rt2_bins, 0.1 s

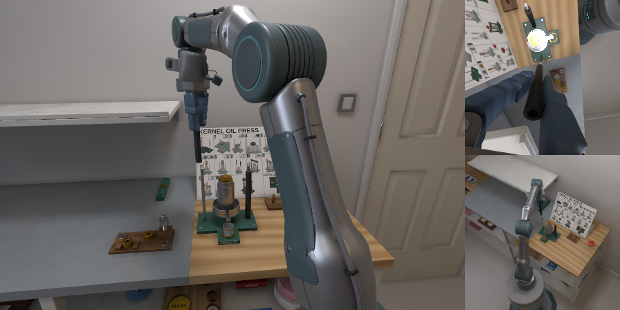R 528 216 348, 0 0 -100, -87 49 0, 17. Base. Camera -180 167 515, 93 -8 -35, -9 -100 -1

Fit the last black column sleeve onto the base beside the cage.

0 127 126 127 128 128 128 228 128 128 128
